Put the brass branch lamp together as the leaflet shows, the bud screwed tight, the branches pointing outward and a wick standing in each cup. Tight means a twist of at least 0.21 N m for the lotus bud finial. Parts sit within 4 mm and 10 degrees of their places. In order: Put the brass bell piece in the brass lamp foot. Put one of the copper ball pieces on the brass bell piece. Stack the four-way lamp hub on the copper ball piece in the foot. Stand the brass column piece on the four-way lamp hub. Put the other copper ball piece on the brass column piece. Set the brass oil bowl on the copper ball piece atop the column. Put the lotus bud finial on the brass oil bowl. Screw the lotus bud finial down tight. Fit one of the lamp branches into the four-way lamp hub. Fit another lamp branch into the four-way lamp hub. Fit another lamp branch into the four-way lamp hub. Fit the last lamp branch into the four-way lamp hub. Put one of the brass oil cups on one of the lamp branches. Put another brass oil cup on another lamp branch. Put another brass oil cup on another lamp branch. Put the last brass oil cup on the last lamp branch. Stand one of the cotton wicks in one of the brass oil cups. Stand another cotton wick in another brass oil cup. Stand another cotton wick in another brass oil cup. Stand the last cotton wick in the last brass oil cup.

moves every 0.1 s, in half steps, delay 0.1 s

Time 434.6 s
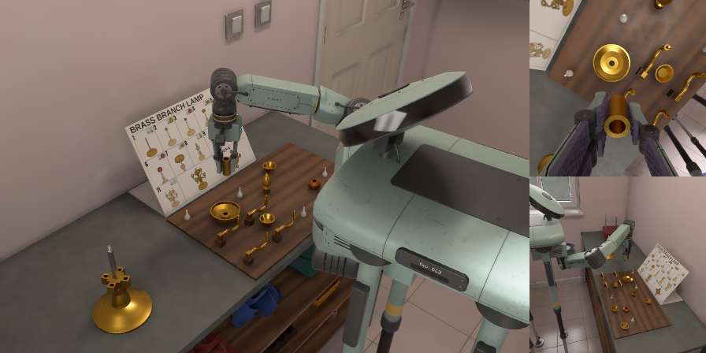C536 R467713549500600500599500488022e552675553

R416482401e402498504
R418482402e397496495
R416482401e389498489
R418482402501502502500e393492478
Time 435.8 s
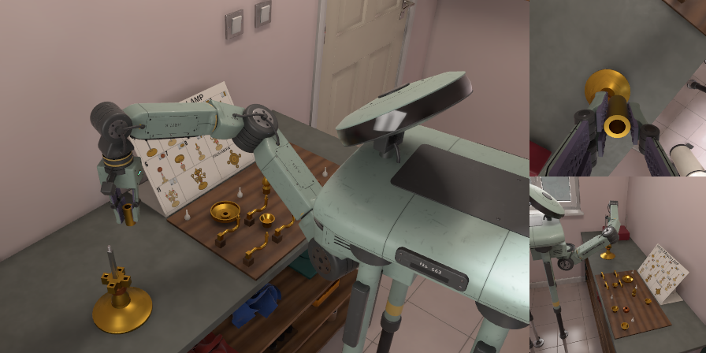C536 R415703483501600500599499485022e486671527

R472506461
R486506483
hold
hold
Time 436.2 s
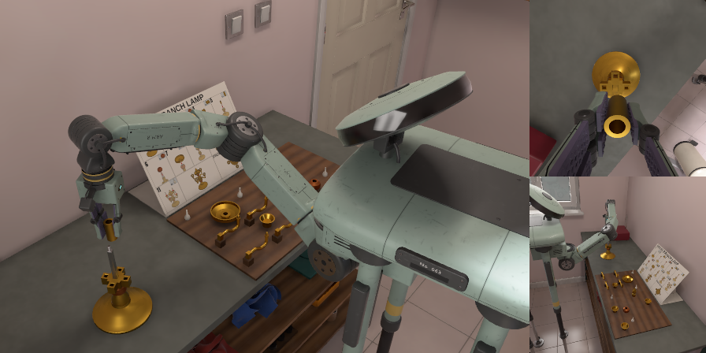C536 R410704476500600500599500485022e482671523

R501500502
R500500500
R497502490
R493506482
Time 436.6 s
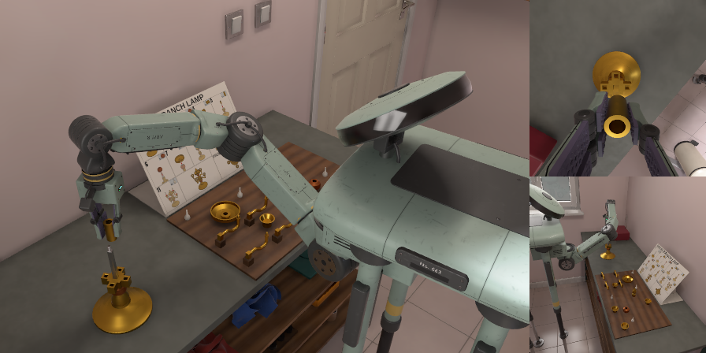C536 R410704476500600500599500485022e481672522

R493514482
R495518488
R499522496
R500522500
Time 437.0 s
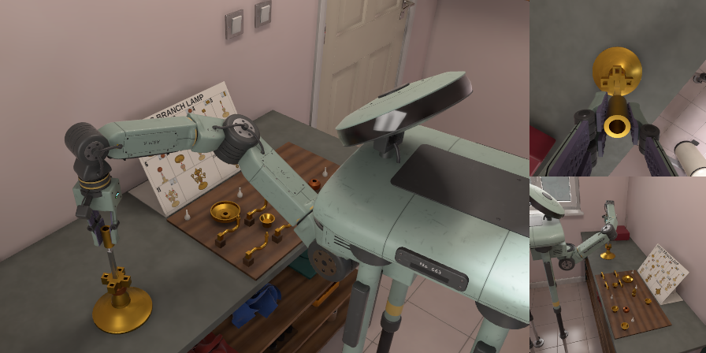C536 R408708473500600500599500485022e480673522

R500522500
R500520500
R500512500
hold
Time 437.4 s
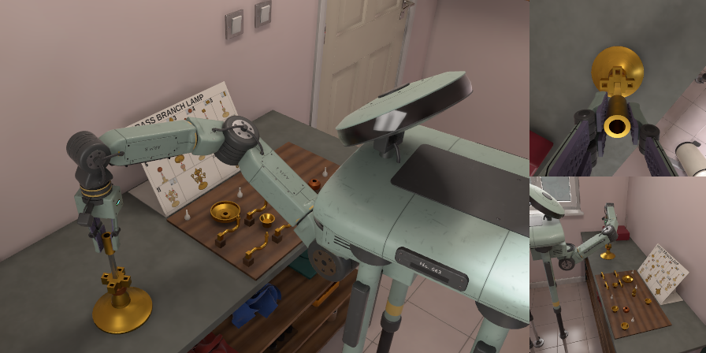C536 R408712473500600500599500485022e480675523

hold
R500514500
R500532500
R500552500
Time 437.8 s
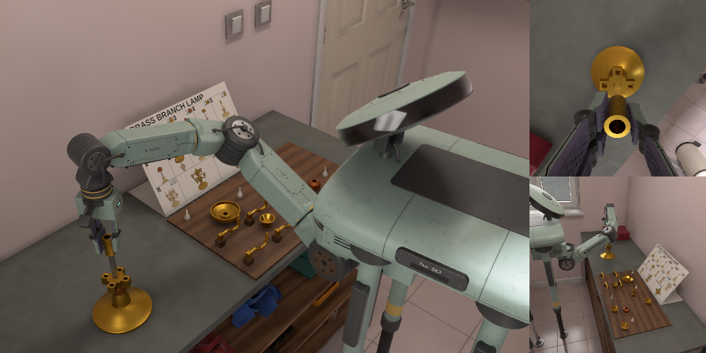C536 R408715473500600500599500485022e479676524

R500562500
R500564500
R500556500
R500544500
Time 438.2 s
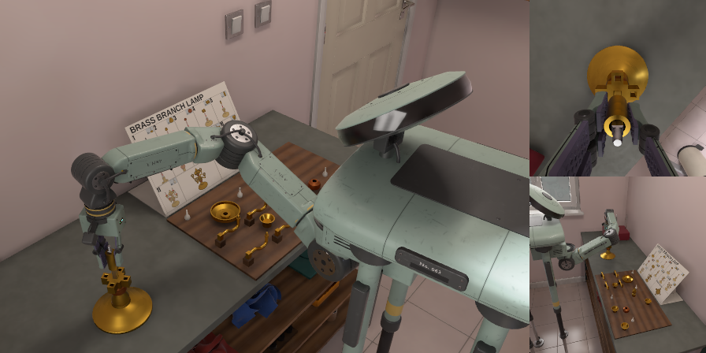C536 R408728473500600500599500485022e479682528

R500526500
R500512500
hold
hold
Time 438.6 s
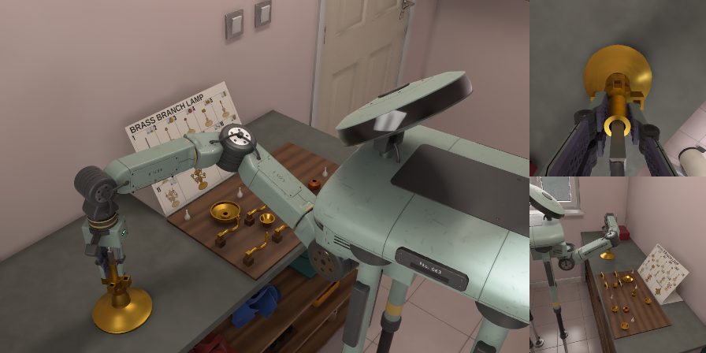C536 R408733473500600500599500485022e479683528

R501502502500500500518
hold
hold
hold
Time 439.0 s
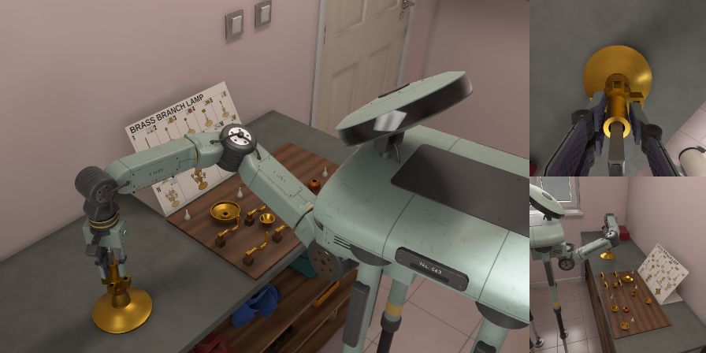C536 R408733473500600500599500485033e479683529

hold
hold
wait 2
R502492514
R503482529
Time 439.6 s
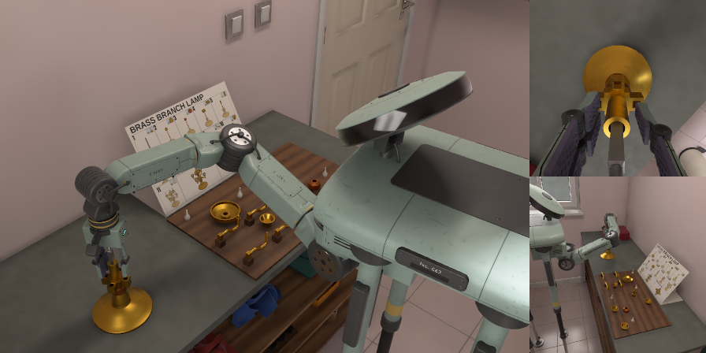C536 R409733473500600500599500485040e479683529

R507472546
R514468557
R531470574
R549476587500500500518
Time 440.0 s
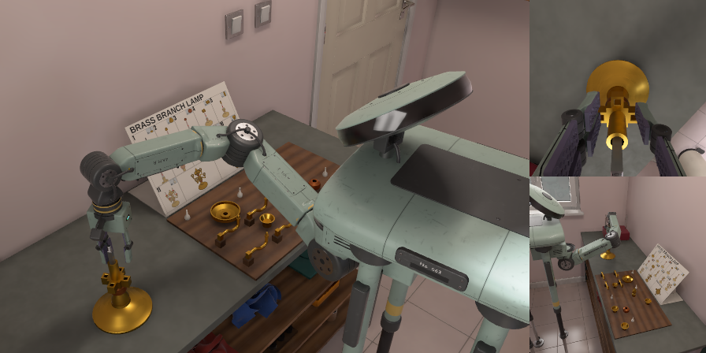C536 R411727484500600500599500485040e487681535

R569486594
R583496592
R592506587500498497500
R595512585e608508550
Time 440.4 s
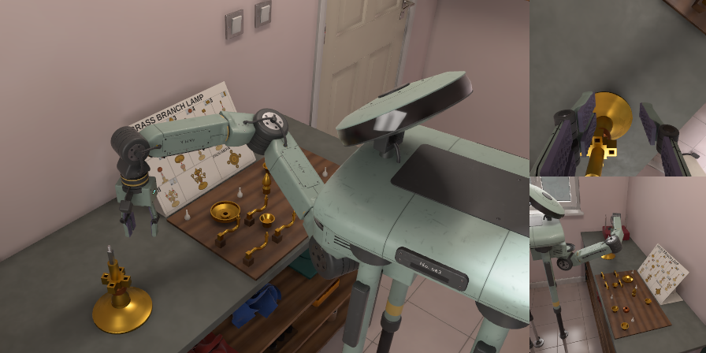C536 R426725504499600500599501485058e507682549

R595516582
R595518579
R600520581
R598518579
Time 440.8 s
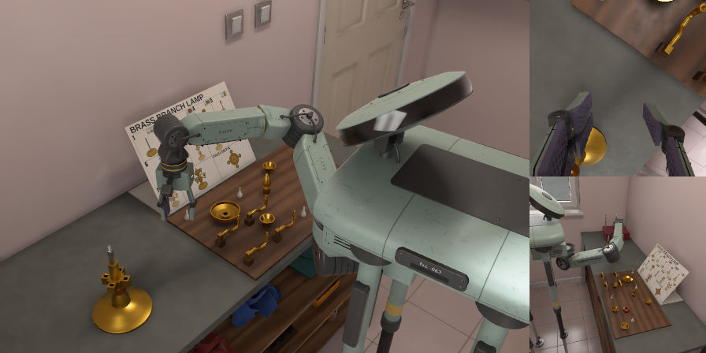C536 R447728522499600500599501486058e532686558

R595518579500498497500
R595518579
R598518582e620510488
R598518582500498500500e618502476
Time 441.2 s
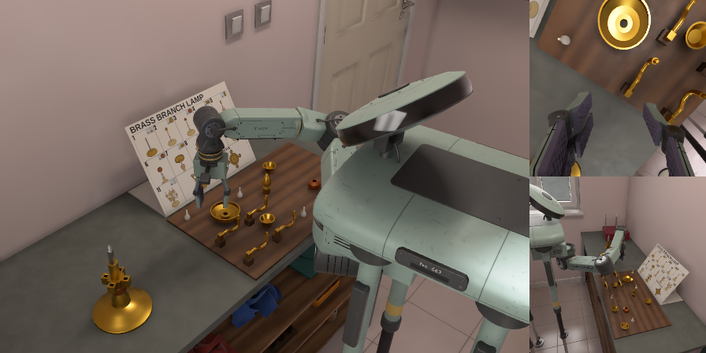C536 R468732540500600500599500487058e557692559

R598518579e607512472
R595518579e600500463
R595518579e589498459
R595516579e581514463
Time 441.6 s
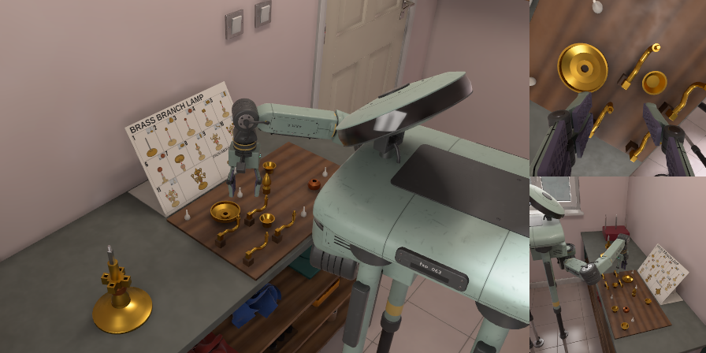C536 R489736558499600500599501488058e581693552

R595518579e568514463
R598518582500498497500e565496456
R597518581e553498461
R600518581
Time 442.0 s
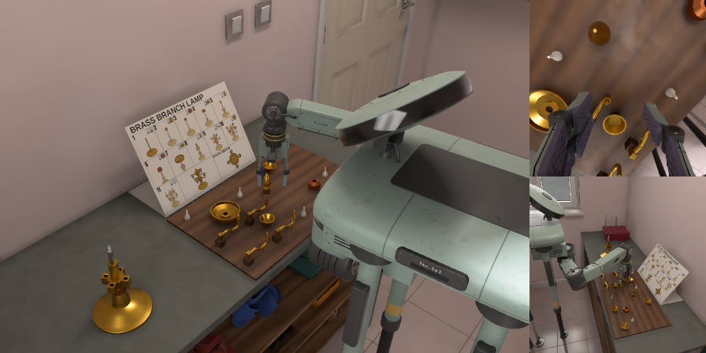C536 R510740576500600499599500489058e595695543

R597522581
R591524577
R586530571
R572532560503498500500
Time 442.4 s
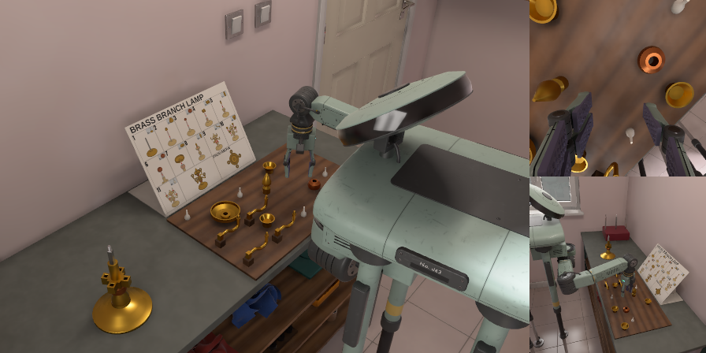C536 R531745593500600499599500489058e602700539

R546534539
R524530522502500499500
R508516509
hold
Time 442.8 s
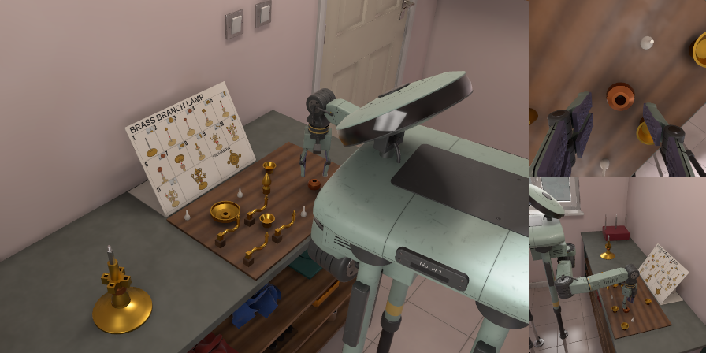C536 R540751601500600499599500490058e604704538

R499500498
hold
R500502500
R500512497
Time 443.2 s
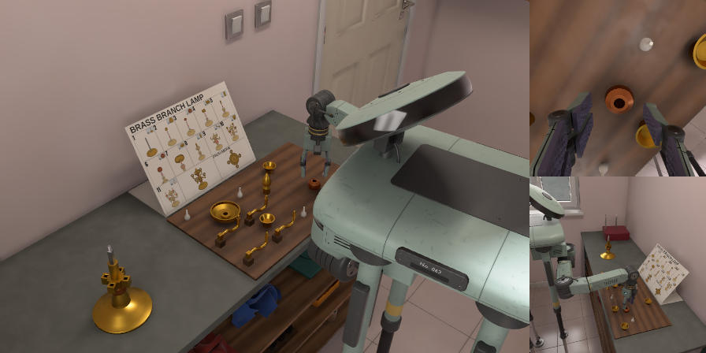C536 R540752601500600500599500490058e604704538

R502524493
R500538494
R500544497
R500540500
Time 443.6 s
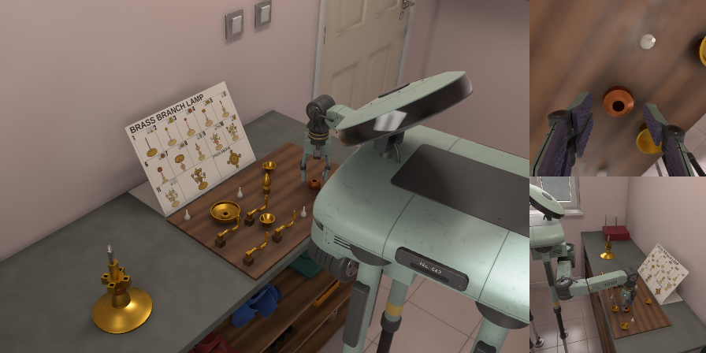C536 R540758600500600500599500490058e605708538

R501528502
R502514499
hold
R500500500
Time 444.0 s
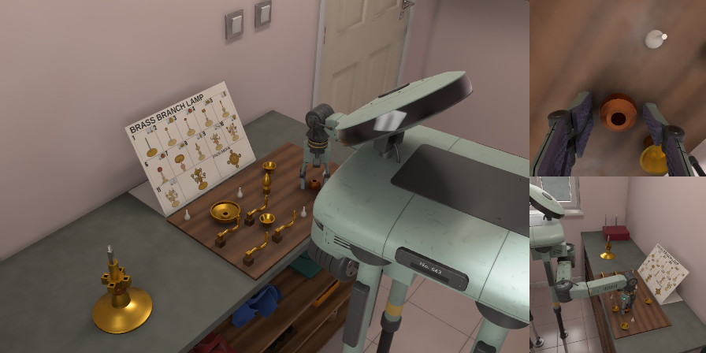C536 R540763600500600500599500490058e605710538

R500500500500500500479
hold
hold
hold
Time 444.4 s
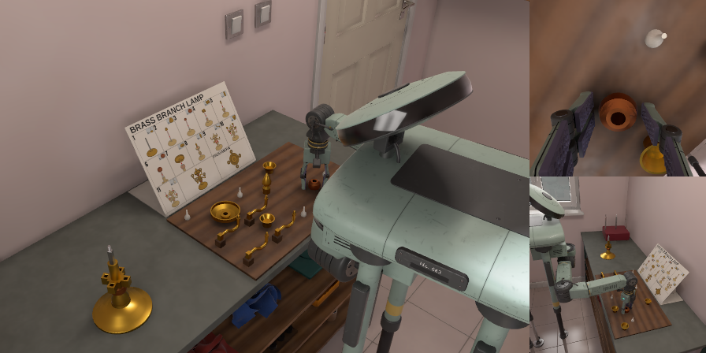C536 R540763600500600500599500490047e605710538

hold
hold
hold
hold
R497486500
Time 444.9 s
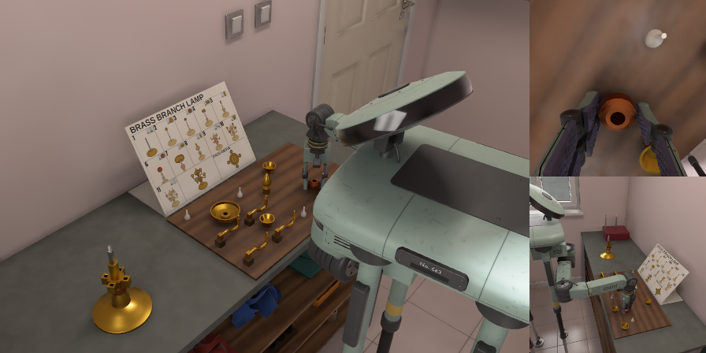C536 R540763600500600500599500490042e605710538

R493470495
R478460480
R457454458
R434452438
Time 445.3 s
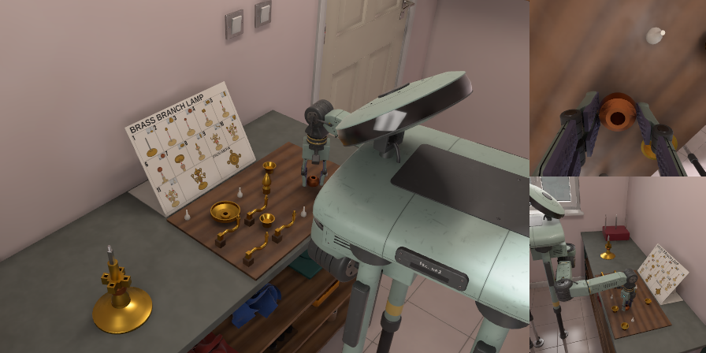C536 R537757597500600500599500490042e604705538

R419454422
R409456414
R410458411498502501500
R406460410
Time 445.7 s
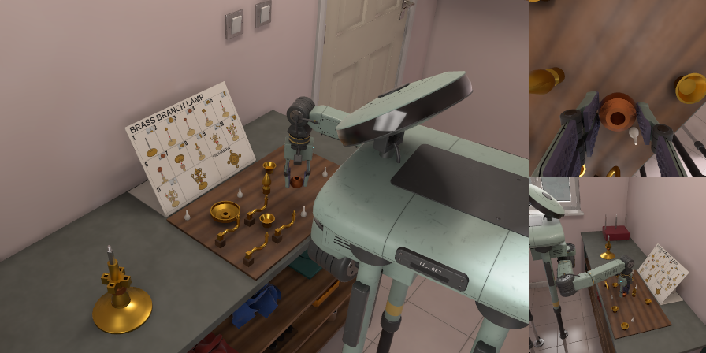C536 R519747579500600501599500489042e599698541

R407462411
R408462413
R407460411497502500500
R406460410e421446527
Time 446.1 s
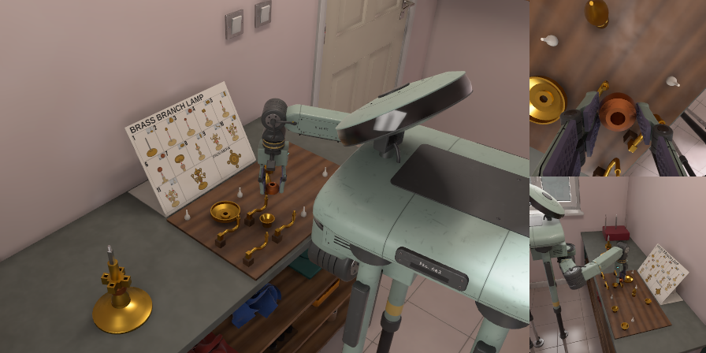C536 R499738560500600501599500488042e585689548

R407462411
R405460412e404474532
R405460412e394484532
R405462412498502501500e387482524
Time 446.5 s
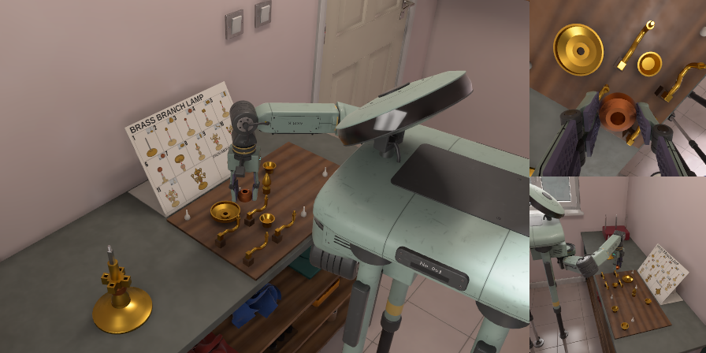C536 R479730540501600500599499488042e564681553

R407462411e379486518
R406460410e373490510
R407460411e369492500
R408462413e375484485
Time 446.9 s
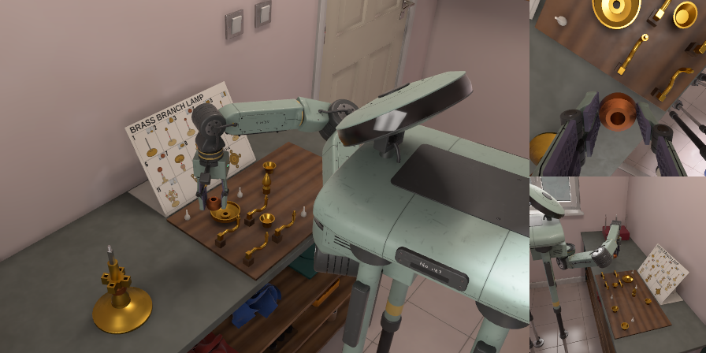C536 R459721520501600500599499487042e537678555

R407462411501502502500e370492476
R407462411e374490465
R408464413
R407462411e383492442
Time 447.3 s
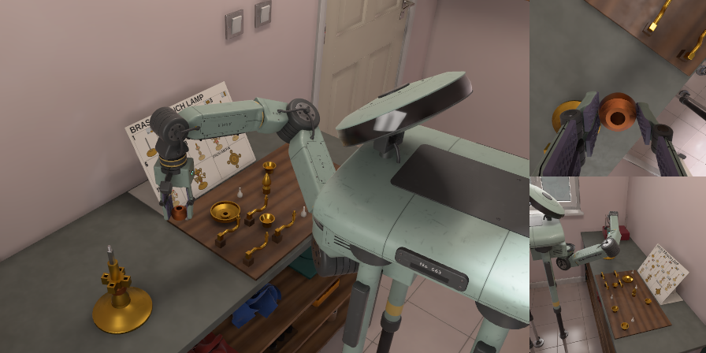C536 R439713501501600500599499486042e509675546

R405466412e383504436
R412476420500502503500
R421482431
R441490448
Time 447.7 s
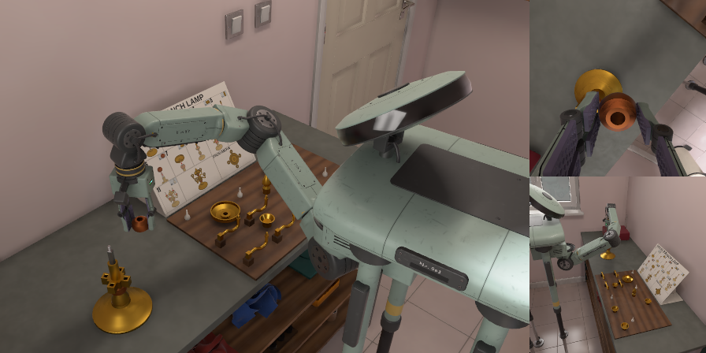C536 R420707482501600500599499485042e487674531

R463500471
R481502490
hold
R500500500
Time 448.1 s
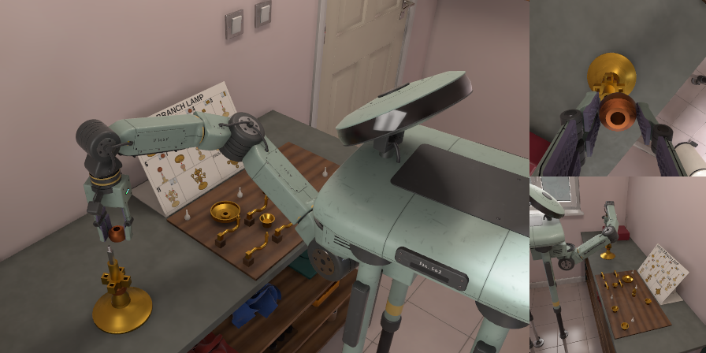C536 R413707476500600500599500485042e483674526

hold
R499500498
R489500493
R480502486
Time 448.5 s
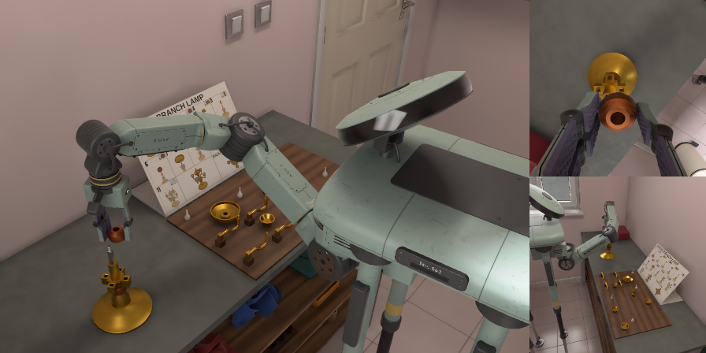C536 R413707476500600500599500485042e482674525

R477506482
R480512486
R489520493498500501500
R497524497
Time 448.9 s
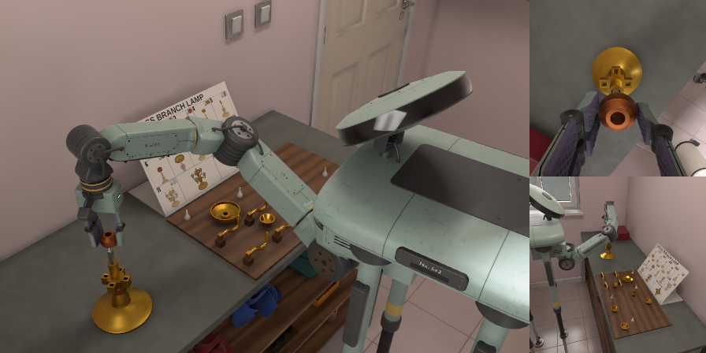C536 R408709472500600500599500485042e478676523

R500526500
R500522500
R500512500
hold
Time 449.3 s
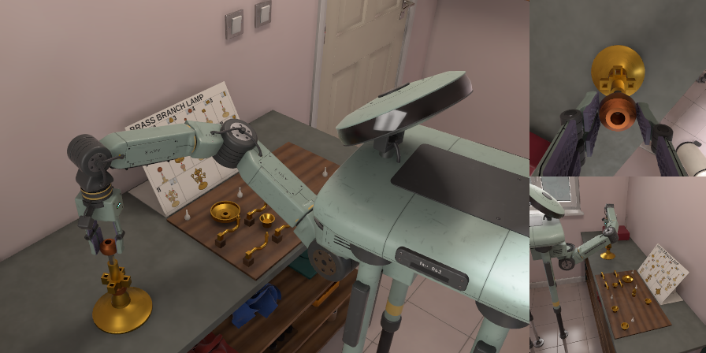C536 R408714472500600500599500485042e478678524

hold
R500510500
R500520500
R501528502
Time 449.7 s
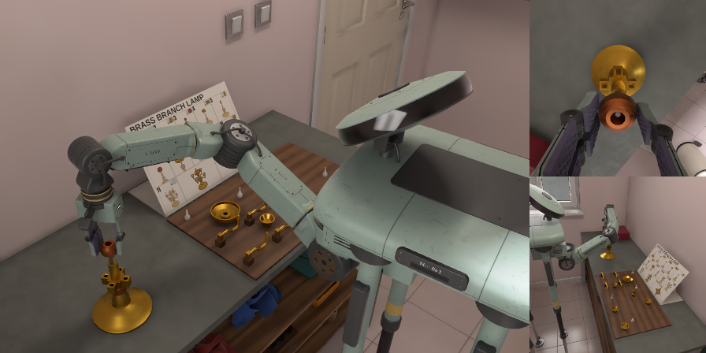C536 R408716472500600500599500485042e478679525

R501530502
R500526500
R500516500
R500508500
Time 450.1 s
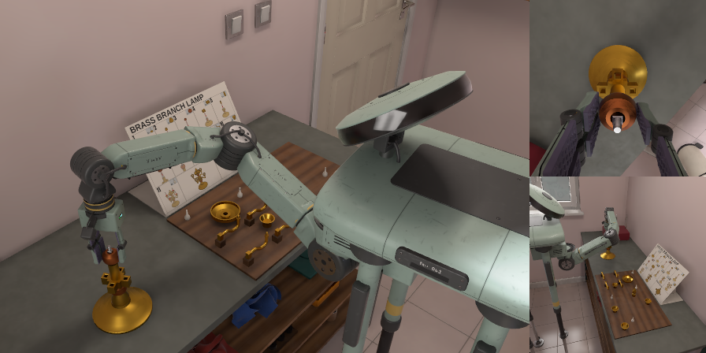C536 R408722472500600500599500485042e478681527

hold
hold
R500502500500500500516
hold
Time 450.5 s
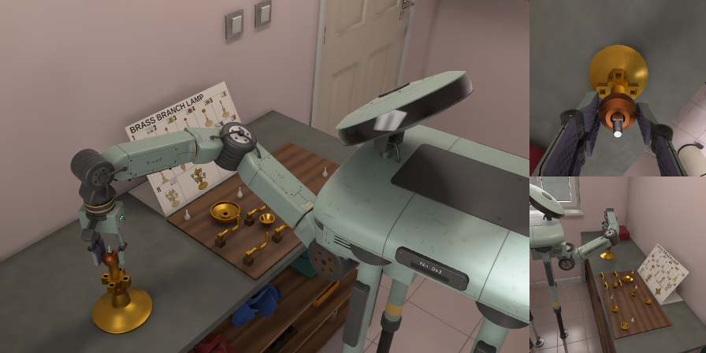C536 R408722472500600500599500485042e478681527

hold
hold
hold
hold
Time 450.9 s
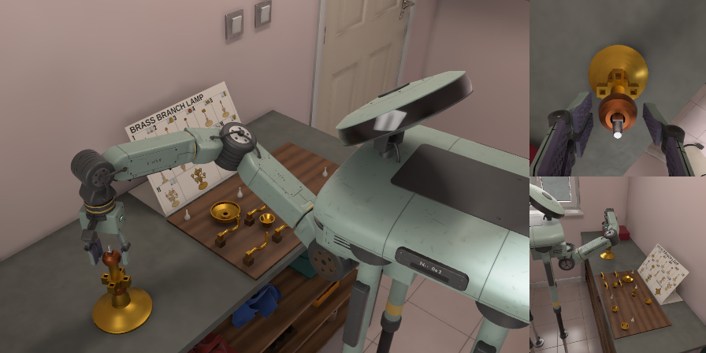C536 R408723472499600500599500485058e478681527

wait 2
R503492513
R506482529
R509472545
R512468558
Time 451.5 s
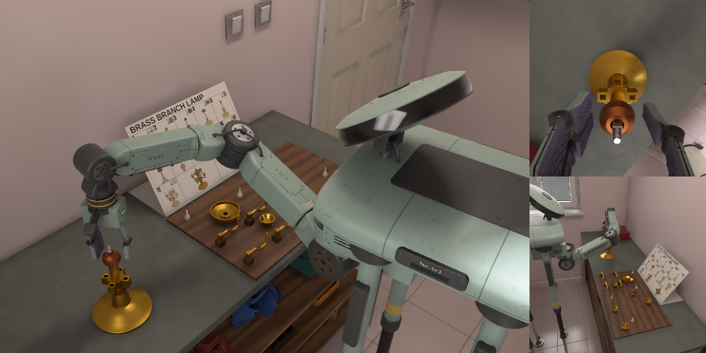C536 R409719478499600500599501485058e481680529

R525476576500498500500
R540488594502498499540
R555508600502496499540
R564522601500494500540
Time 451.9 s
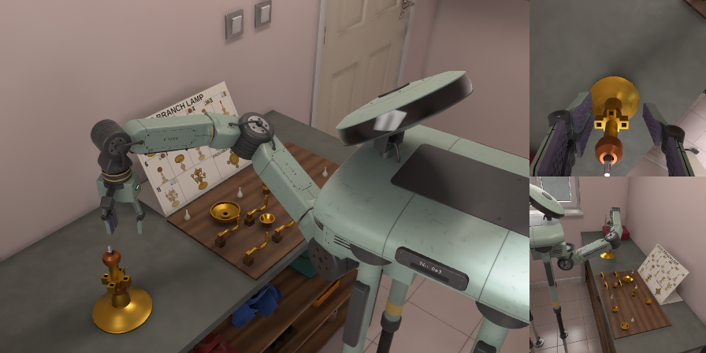C536 R417717497499600500599501487062e493680540

R570534598499494498540
R573542596500494497540
R576548593500494497533
R573546587502494499500
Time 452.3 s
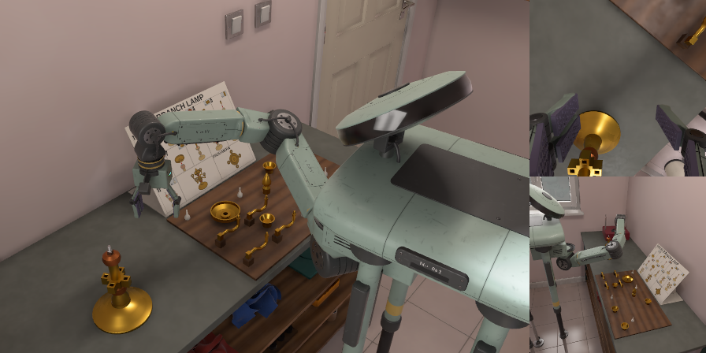C536 R433725519499600500600501492095e513687554

R575548589502494499500
R575548592502494499500e602516524
R575548592499494498500e605502513
R575548589499494498500
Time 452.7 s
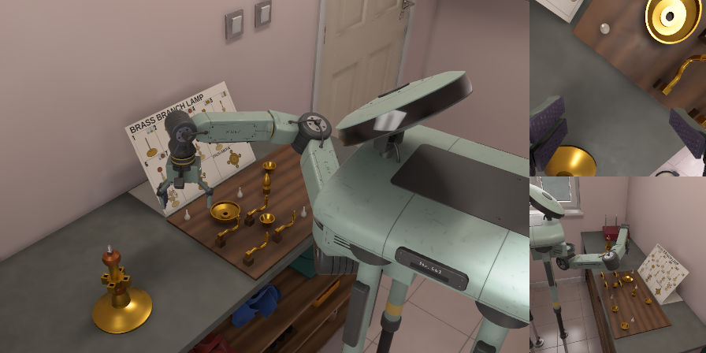C536 R449736538499600500600501497110e535692560

R575552589502494499500
R569554585502494499500
R562554576
R551552564500496500500
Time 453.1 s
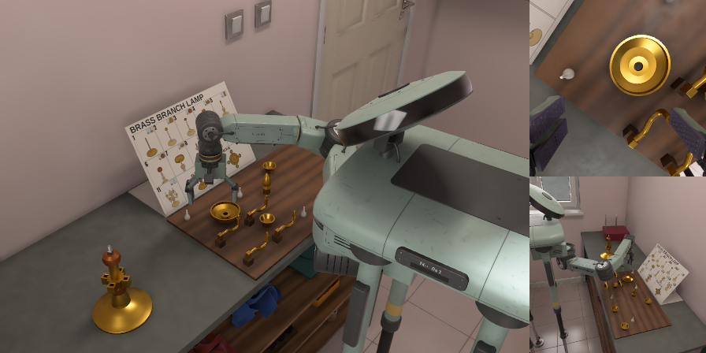C536 R464747557500600500600500501110e553701562

R534544540
R518534521
R506518508
R501506502502500499500
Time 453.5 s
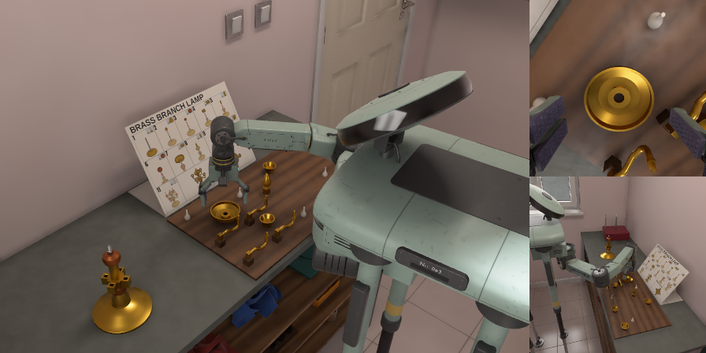C536 R469755563500600500600500502110e559705562

hold
hold
R500520500
R502538499
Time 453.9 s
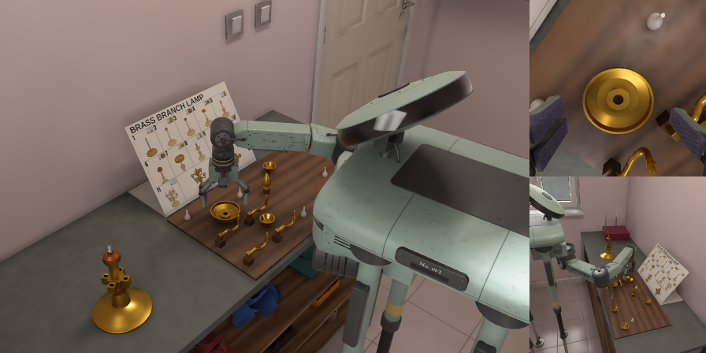C536 R469757563500600500600500502110e558706562

R502542499
R500534500
R500522500
hold
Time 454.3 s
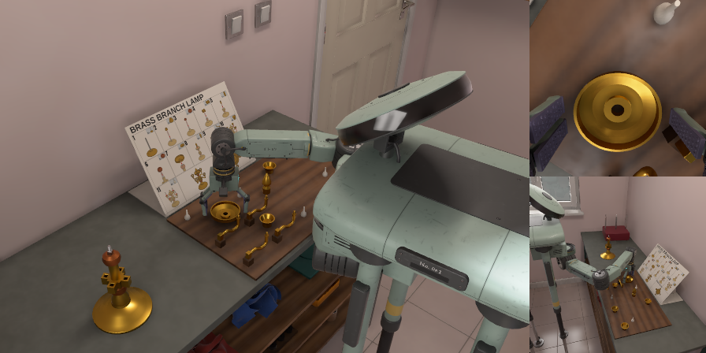C536 R469764563500600500600500502110e559709562

R500500500
R500498500500500500478
hold
hold
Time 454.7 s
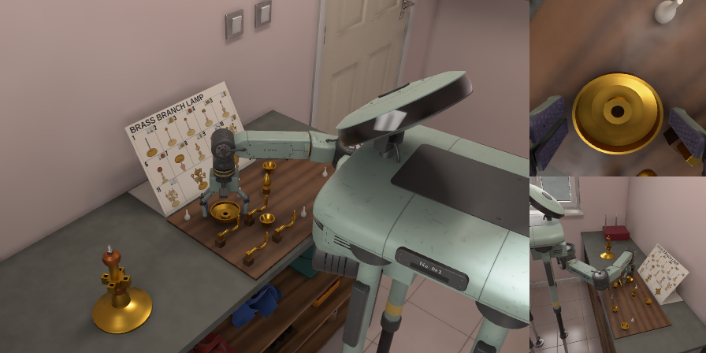C536 R469764563500600500600500502104e559709562

hold
hold
hold
hold
